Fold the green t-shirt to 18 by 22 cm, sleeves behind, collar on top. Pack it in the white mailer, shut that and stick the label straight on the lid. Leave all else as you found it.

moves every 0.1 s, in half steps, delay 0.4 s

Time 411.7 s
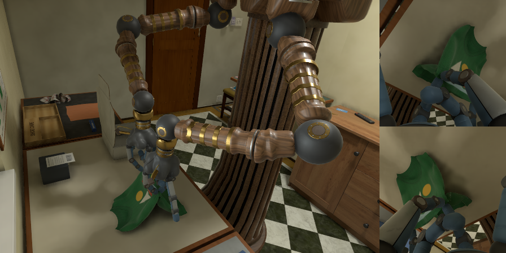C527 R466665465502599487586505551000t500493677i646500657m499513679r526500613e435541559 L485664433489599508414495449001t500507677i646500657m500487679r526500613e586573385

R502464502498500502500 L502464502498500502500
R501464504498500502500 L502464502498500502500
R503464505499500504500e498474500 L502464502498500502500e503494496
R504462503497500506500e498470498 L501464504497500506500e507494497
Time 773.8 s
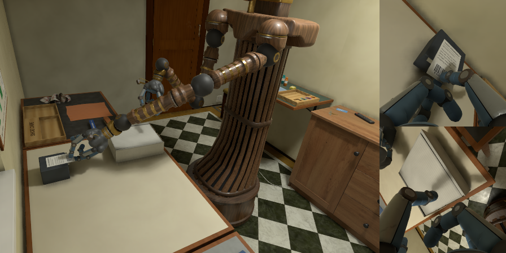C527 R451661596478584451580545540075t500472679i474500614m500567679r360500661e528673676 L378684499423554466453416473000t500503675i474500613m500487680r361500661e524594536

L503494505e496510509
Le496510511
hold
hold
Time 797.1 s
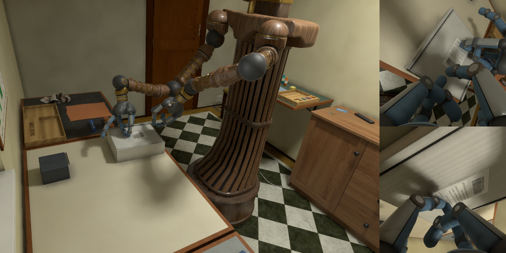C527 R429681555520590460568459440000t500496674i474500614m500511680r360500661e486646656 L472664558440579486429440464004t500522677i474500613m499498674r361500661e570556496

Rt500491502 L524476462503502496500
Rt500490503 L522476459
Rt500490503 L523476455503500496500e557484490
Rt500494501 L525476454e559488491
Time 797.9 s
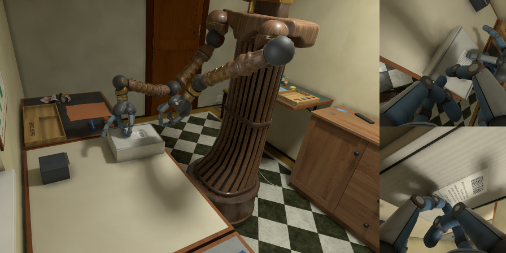C527 R430681555520590460568458440000t500492674i474500614m500511679r360500661e486646655 L483654540444582490426445462004t500522677i474500613m499498674r361500661e593541492

Rt500505501 L513488476500500498500e518486503
Rt500498503 L507492485500500498500
Rt500496502 L503496493
hold
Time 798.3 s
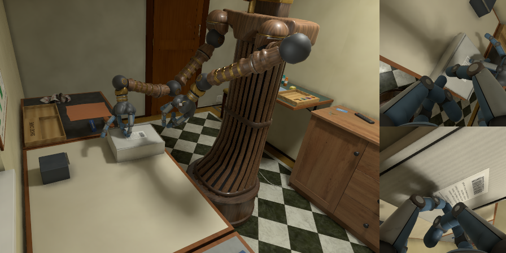C527 R429682555520590461568459440000t500496674i474500614m500511680r360500661e486645655 L487650531445583492425446462004t500522677i474500613m499498674r361500661e604537492

Rt500492502
Rt500490503
Rt500490503
Rt500491502
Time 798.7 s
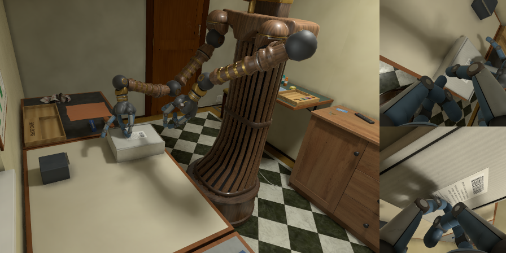C527 R430681555520590461568459440000t500497675i474500614m500513681r360500661e486645655 L488649527446584492424447462004t500522677i474500613m499498674r361500661e606535492

Rt500496500 L499498506
Rt500500499
Rt500506499
Rt500506502
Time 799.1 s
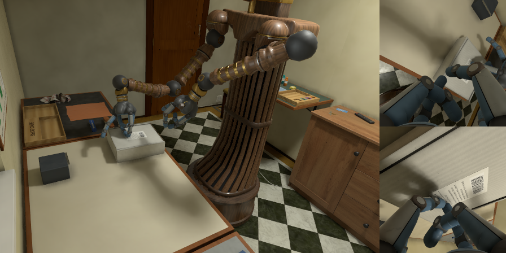C527 R430681555520590461569459440000t500493675i474500614m500511680r360500661e486645655 L489649527446584492424447462004t500522677i474500613m499498674r361500661e605535492

Rt500505502
Rt500500503
R502492502t500496502 L504496501
R502484502500502502500 L509494498e513508496
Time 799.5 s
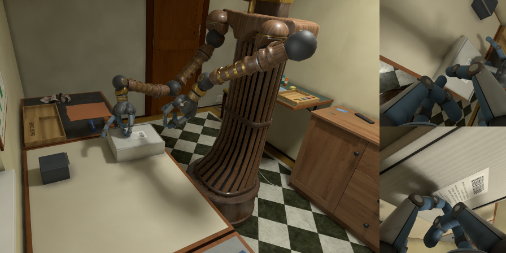C527 R429682555520590461568459440000t500494673i474500614m500510679r360500661e486646655 L488649528446584492424447462004t500522677i474500613m499498674r361500661e605535492

R502480502505508507500 L514492490e525518495
R504484501510512512500t500499500 L519490483500500498500e527510497
R506488501512516514500 L522486482e526492501
R506492501513518515500 L522486482e526490503
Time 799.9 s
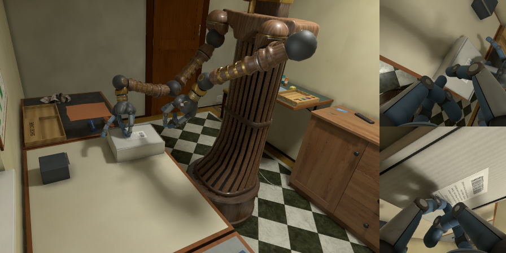C527 R430681555519590461568459440000t500495676i474500614m500512680r360500661e486646655 L489649527446584492424447462004t500522677i474500613m499498674r361500661e607536492

R506496503513518515500 L522488482500498498500e533508498
R504496503513516515500 L522488482e535510499
R506496501513516515500 L522488482
R508494500513518515500 L522486480500500498500e528494503
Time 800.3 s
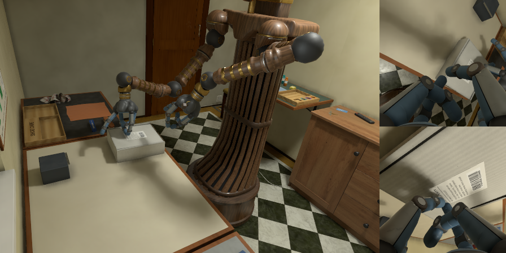C527 R430678555507594466565470430000t500493677i474500614m500511680r360500661e488647654 L493647523446584492424448462004t500522677i474500613m499498674r361500661e614535492

R508496501513518515500 L522486482e533508500
R507498503513516515500 L522486482502498498500e533510500
R508500501512514514500 L519488485e522500504
R506498501508510512500 L514492488e511492504
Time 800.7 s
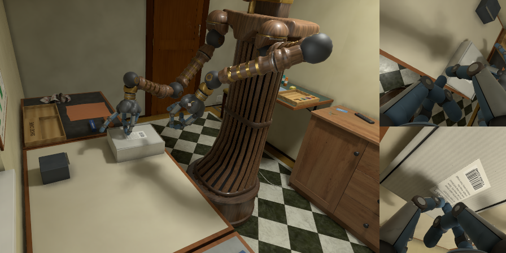C527 R430677555493597476557484420000t500493677i474500614m500511680r360500661e490647652 L498644518447585492424449461004t500522677i474500613m499498674r361500661e622535493

R504498503505506505500 L507494495
L502496500
hold
hold
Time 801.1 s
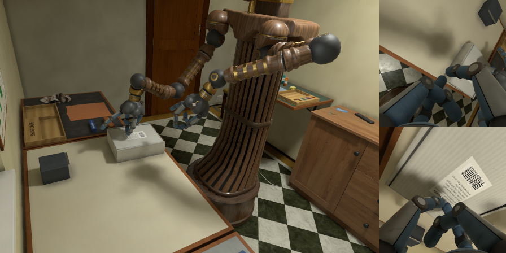C527 R431677555480597487548498412000t500493677i474500614m500511680r360500661e492647650 L502642514448585493423450459004t500522677i474500613m499498674r361500661e629535494

hold
hold
hold
R499500504
hold
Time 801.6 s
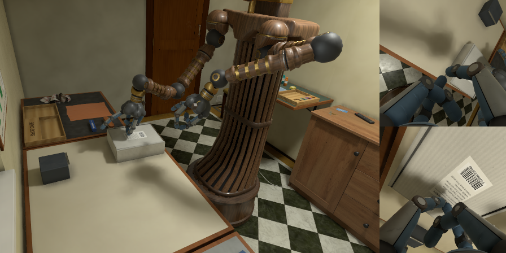C527 R432677555479597489547500412000t500493677i474500614m500511680r360500661e492647649 L503642513448585493423450459004t500522677i474500613m499498674r361500661e629535494

hold
Rt500498500m500502500
Rt500490503m500506501
Rt500490503
Rt500490502m500506501
Rt500489502m500506501
Rt500489501m500506500
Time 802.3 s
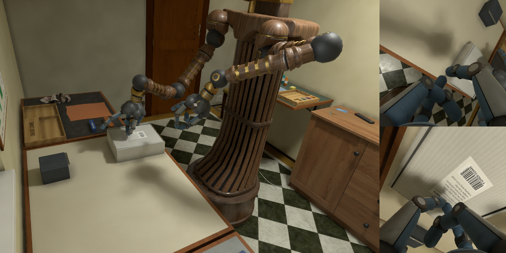C527 R431677555479597489547500412000t500492677i474500614m500512680r360500661e492647649 L503642513448585493423450459004t500522677i474500613m499498674r361500661e629535494

Rt500491501m500506500
Rt500496499m500506500
Rt500501498m500506500
Rt500503497m500506500
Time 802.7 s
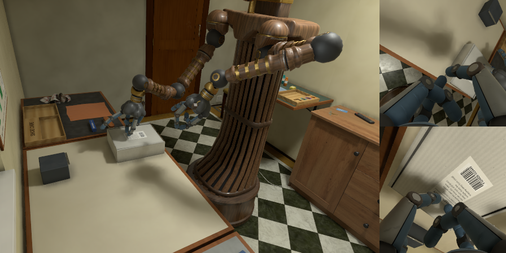C527 R431677555479597489547500412021t500478680i474500614m500519681r360500661e492647649 L503642513448585493423450459004t500522677i474500613m499498674r361500661e629535494

Rt500504497m500504499
Rm500501499
Rt500501499
hold
